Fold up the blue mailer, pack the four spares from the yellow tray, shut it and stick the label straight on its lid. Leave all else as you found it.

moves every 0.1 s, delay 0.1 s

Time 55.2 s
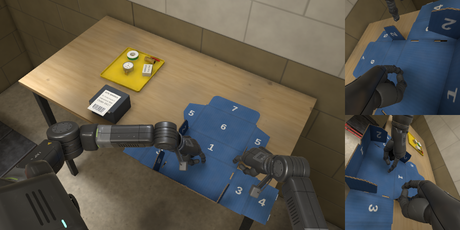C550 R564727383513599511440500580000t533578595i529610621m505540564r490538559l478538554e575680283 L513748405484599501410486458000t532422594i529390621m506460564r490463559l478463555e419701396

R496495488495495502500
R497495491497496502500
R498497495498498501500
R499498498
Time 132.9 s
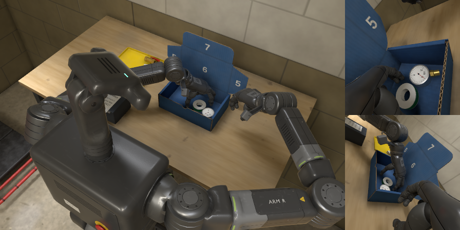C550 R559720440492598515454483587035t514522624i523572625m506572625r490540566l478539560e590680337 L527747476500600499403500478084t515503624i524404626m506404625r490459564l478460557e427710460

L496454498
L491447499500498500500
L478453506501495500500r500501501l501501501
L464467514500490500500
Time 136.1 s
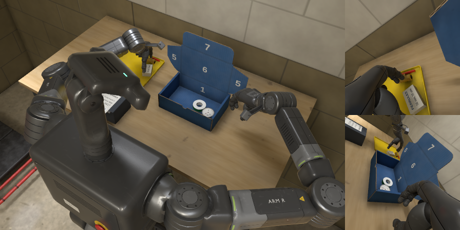C550 R559719441492598515454483587035t514522624i523572625m506572625r490540566l478539560e590680337 L471738527500600500485500401084t515503624i524404626m506404625r490460566l479461560e399701463

L501521499t500495500i500504500m500505500
L500522499t500495500i500504500m500505500e500506498
L499518499t500495500i500505500m500505500
L499511500t500495500m500505500
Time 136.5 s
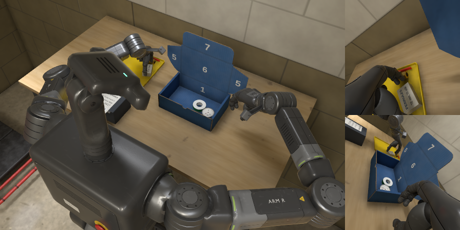C550 R559720441492598515454483587035t514522624i523572625m506572625r490540566l478539560e590680337 L472745527500600500485500401074t515498624i524408626m506409625r490460566l479461560e400704462

L499504500t500495500i500504500m500505500
Lt500495500i500505500m500505500
Lt500496500m500505500
L500499500t500496500i500505500m500505500
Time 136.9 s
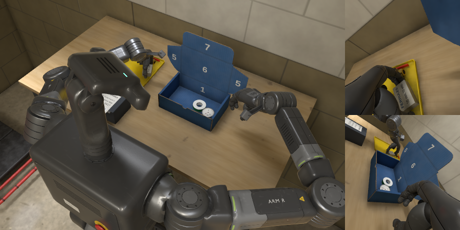C550 R559719441492598515454483587035t514522624i523572625m506572625r490540566l478539560e590680337 L471748527500600500485500401062t515492624i524414625m506415625r490460566l479461560e399705462

Lt500496500i500505500m500505500
Lt500501500i500505500m500505500
Lt500499500i499500500m500501500
Lt500494500i499501500m500501500r500500499l500500499
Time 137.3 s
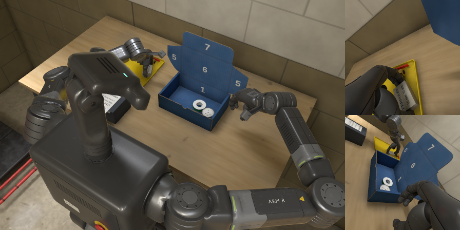C550 R559719441492598515454483587035t514522624i523572625m506572625r490540566l478539560e590680337 L472748527500600500485500401056t515490624i524419626m506420625r490460566l479461560e400705462

Lt501487499i499503499m500503499r500500497l500500497
Lt501485499i500506500m500505499
Lt501487499m500506499r500500497l501500497
Lt501487499i500508500m500508499r500500497l501499497
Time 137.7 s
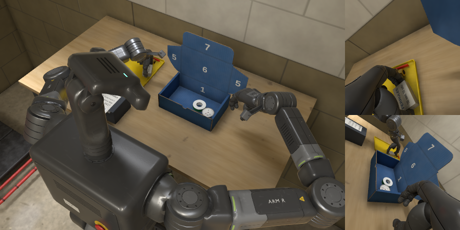C550 R559719441492598515454483587035t514522624i523572625m506572625r490540566l478539560e590680337 L472748527500600500485500401053t515488624i524418625m506420625r490460563l479461557e400705462

Lr500500497
L499493499r500500497l500500498
L499483499r500500497l500500498
L500471498500502500500
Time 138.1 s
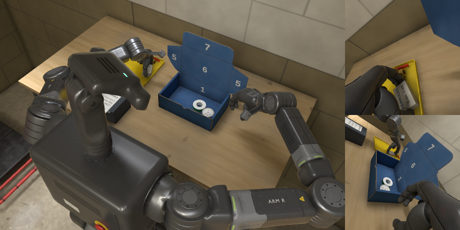C550 R559720441492598515454483587035t514522624i523572625m506572625r490540566l478539560e590680337 L471747527500600500485500401053t515488624i524419626m506420625r490460560l479460554e400705462

L500464494500506500500
L501467486500514500500i499507499r500499498l500499498
L502474476500523500500
L503483469500531500500
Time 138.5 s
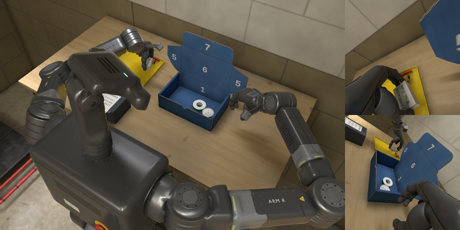C550 R559719441492598515454483587035t514522624i523572625m506572625r490540566l478539560e590680337 L472735524500600500473500404053t515488624i524419626m506421625r491460557l479460552e397701463

L503487466500534500500t500486498r499498499l500499499
L503487465500536500500
L503487465499535500500e480490496
L504487465499535500500
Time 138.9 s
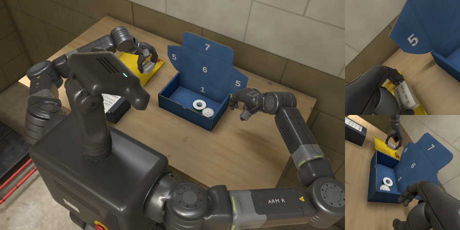C550 R559719441492598515454483587035t514522624i523572625m506572625r490540566l478539560e590680337 L473730511500600501433500426053t515488624i523419625m506421625r490458556l478458551e388698461

L505487465499535499500
L510488465500535499500
L515490465500534500500
L524492465500534500500
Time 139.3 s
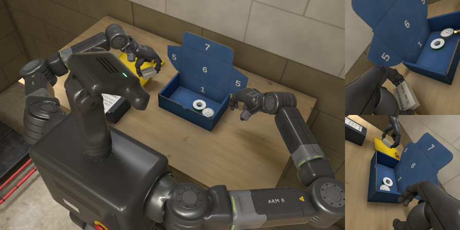C550 R559719441492598515454483587035t514522624i523572625m506572625r490540566l478539560e590680337 L476726498500600500407500464053t515488624i523420625m506421625r490458556l478458551e383696460

L533494465499534500500
L542497464499533500500
L549499463500532500500
L553500463500532500500
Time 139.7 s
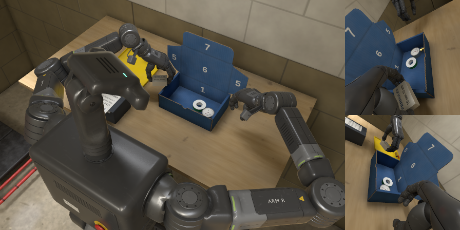C550 R559720441492599515454483587035t514522624i523572625m506572625r490540566l478539560e590680337 L490724484500600500400500509053t515488624i523420625m506421625r490458556l478458551e394697463

L555500463500532500500
L552503465500529500500
L546508470500525499500e554499497
L532520478500519499500
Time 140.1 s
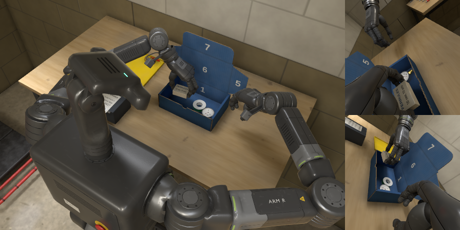C550 R559720441492598515454483587035t514522624i523572625m506572625r490540566l478539560e590680337 L511725471499600500413500549053t515488624i523420625m506421625r490458556l478458551e418699465

L517533488
L504542496500503500500
L499544500
L498536500t502486499r500499500
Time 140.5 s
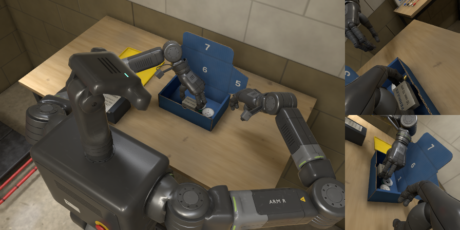C550 R559720440492598515454483587035t514522624i523572625m506572625r490540566l478539560e590680337 L518739466499600500420500560053t515488624i523420625m506421625r490458556l478458551e428703463

L499526499
L499514500
hold
hold
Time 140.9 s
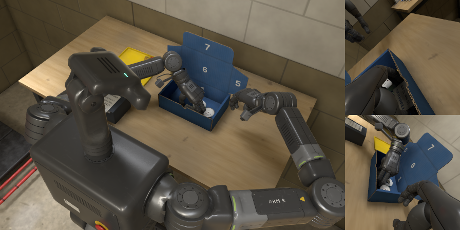C550 R559719440492598515454483587035t514522624i523572625m506572625r490540566l478539560e590680337 L518748466500600499420500560053t516488624i523420625m506421625r490457556l478458551e428708461

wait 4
L498498500
hold
hold
hold
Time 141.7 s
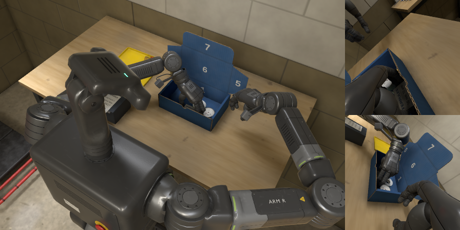C550 R559720440492598515454483587035t514522624i523572625m506572625r490540566l478539560e590680337 L518748466500600500420500560053t516488624i523420625m506421625r490457556l478458551e428708461

Lt500493500i500503500m500503499
Lt500501500i500501500m500501500
Li500499500m500499500
Lt500501500i500498500m500498500
Lt500501500i500497500m500497500
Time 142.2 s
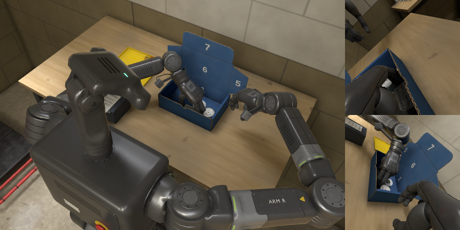C550 R559719440492598515454483587035t514522624i523572625m506572625r490540566l478539560e590680337 L518748466500600500420500560056t515491624i524419626m506420626r490457556l478458551e428708461

Lt500502500i500497500m500497500
Lt500505500i500495500m500492500r500501502l500501503
Lt500504500m500491500r500502506
Lt500502500i500497500m500492500r500501505l501502506
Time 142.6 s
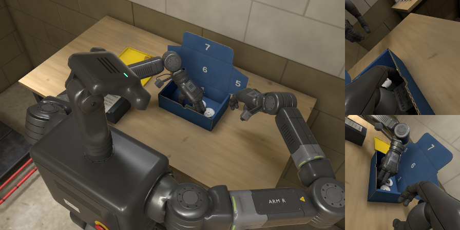C550 R559719440492598515454483587035t514522624i523572625m506572625r490540566l478539560e590680337 L518748466500600500420500560064t515494624i524414626m507414626r490458557l478459552e428708461

Lm499495499r500501503l500501503
L499493500r500500502
L499483500m499499500r500500502l500500502
L499468501m500502500r500500502
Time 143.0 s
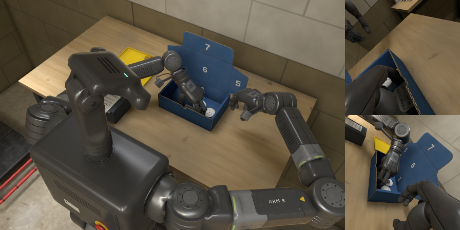C550 R559720440492598515454483587035t514522624i523572625m506572625r490540566l478539560e590680337 L518747466500600500420500560070t515495624i524412626m506408625r490459562l478460556e428708461

L500454503m501504500r500500502
L496448508500497500500r500500502l501500502e500474511
L486454514500492500500
L470469523500485500500r500501501
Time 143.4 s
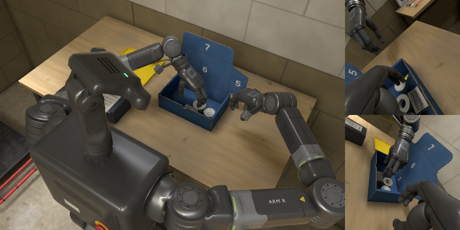C550 R560720440492598515454483587035t514522624i523572625m506572625r490540566l478539560e590680337 L517730469500600500418500558068t515495624i524412626m507411625r490459565l479461559e428701464

L455483530500477500500r500501501
L445493534500472500500
L442498535500471500500
L445499536500471500500
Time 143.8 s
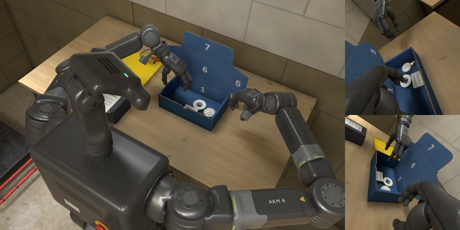C550 R559719441492598515454483587035t514522624i523572625m506572625r490540566l478539560e590680337 L500724480500600500405500530068t515495624i524412626m507412625r490460566l479461559e412698466

L451500538500470500500
L458501542500469500500e462492493
L466503546500469500500
L474506552500468500500
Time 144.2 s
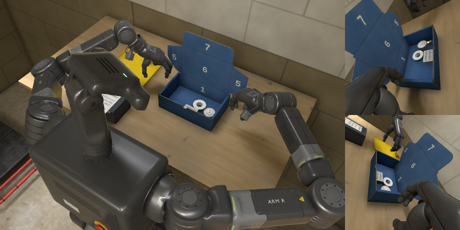C550 R559719440492598515454483587035t514522624i523572625m506572625r490540566l478539560e590680337 L482724496500600500401500489068t515495624i524412626m507412625r490460566l479461559e392697463

L484508555500467500500
L491510559500466501500
L496510561501466501500
L498511562501466500500
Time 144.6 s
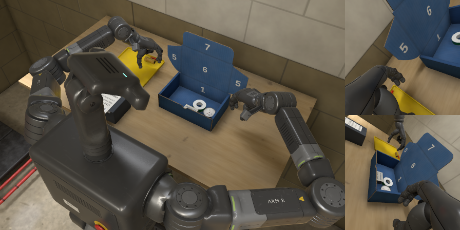C550 R559719441492599515454483587035t514522624i523572625m506572625r490540566l478539560e590680337 L475728518500600499415499447068t515495624i524412626m507412625r490460566l479461559e391695463

L499511561501466500500
L500515554501470500500
L501520540501477501500
L501518524501486501500
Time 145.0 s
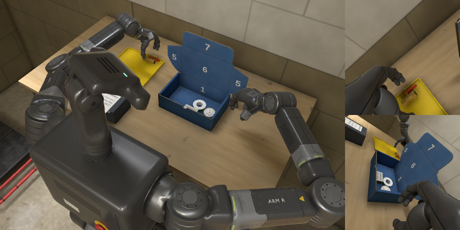C550 R559719441492598515454483587035t514522624i523572625m506572625r490540566l478539560e590680337 L475734541501600499445499417068t515495624i524412626m507412625r490460566l479461559e404695466

L501510509
hold
L499499499501500500500
L499499499
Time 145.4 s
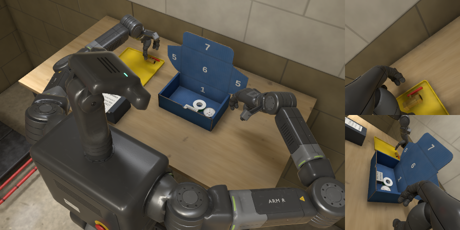C550 R559719441492598515454483587035t514522624i523572625m506572625r490540566l478539560e590680337 L475738545500600499452499412068t515495624i524412626m507412625r490460566l479461559e410696466

Lt500497500i500502500m500503501
L500501499500501500500t500495500i500504500m500505501
L500503498500502500500i500504500m500505500
L499504498500503500500t500495500i500504500m500505500
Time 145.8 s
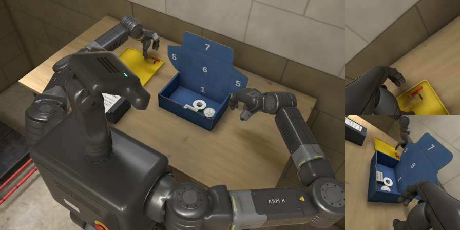C550 R559719441492598515454483587035t514522624i523572625m506572625r490540566l478539560e590680337 L475738545500600500452500412061t515492624i524415626m507415626r490460566l479461559e410696466

L499504498t500496500i500505500m500505500
L498504498500502500500t500496500i500505500m500505500
L499505498500503500500t499496500i500505500m500505500
L499505498t499496500i500505500m500505500
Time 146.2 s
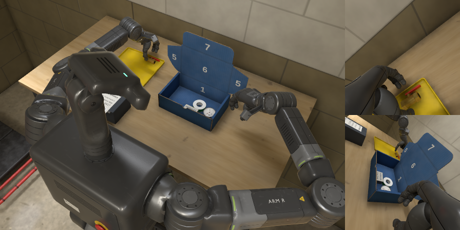C550 R559719441492598515454483587035t514522624i523572625m506572625r490540566l478539560e590680337 L474740545500600500449500414051t516487624i524420626m507421625r490460566l479461559e409697466

L499506498500502500500t500496500i500505500m500505500
L499512498t500496500i500505500m500505500
L499517499t500496500i500506500m500505500
L500515499t500496500i500506500m500505500
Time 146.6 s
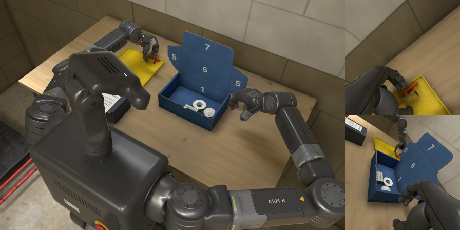C550 R559719441492598515454483587035t514522624i523572625m506572625r490540566l478539560e590680337 L474744544500600500447499415040t515482624i524427626m507427625r490460566l479461559e409698466

L500508499t500496500i500503500m500502500
Lt500495500i500499500m500499500
L499503498500501500500t500495500
Lt500495500
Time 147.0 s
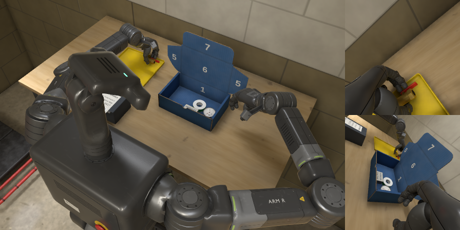C550 R559719440492598515454483587035t514522624i523572625m506572625r490540566l478539560e590680337 L474747545500600500447500415033t515477625i524429626m507429625r490460566l479461559e410700465

Lt500495500
Lt500495500
Lt500499500i500502500m499500500
Lt500495498i500504499m500503499r500500499
Lt500490497i499507499m500505499r500500497l500500497
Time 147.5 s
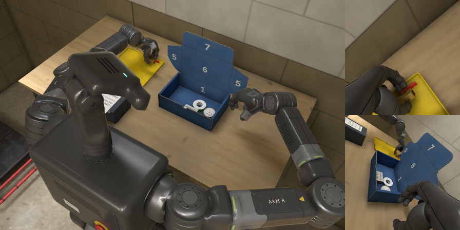C550 R559719440492598515454483587035t514522624i523572625m506572625r490540566l478539560e590680337 L474748544500600500446500416029t515473625i524429626m506430625r490460566l479461559e410700465

Lt501487496m500506498
Lt501488497i499506499m500505499r500500497
Lt501488497r500500497l501499498
L499494499l501499498e499494502
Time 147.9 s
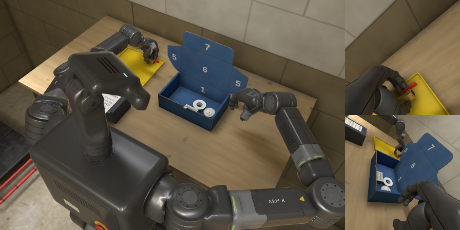C550 R559719441492598515454483587035t514522624i523572625m506572625r490540566l478539560e590680337 L474748544500600500446500416027t515472624i523430626m507431625r490460563l479460556e410700465

L499484499r500500497l501499498
L500471496i500507498m499506498r500500497l500500498
L501462488t501491498l500500498
L503461472t501490498i500505499r500499498l500500498
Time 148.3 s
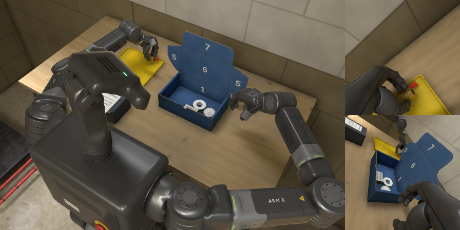C550 R559720441492598515454483587035t514522624i523572625m506572625r490540566l478539560e590680337 L474742544500600500446500416022t515469623i523433625m506431625r490460559l479460554e408698466

L504468453m500506498r500499498l500499498
L506477438t501490497
L507481433
L510483434t501489497i499506499m500508498r499499499
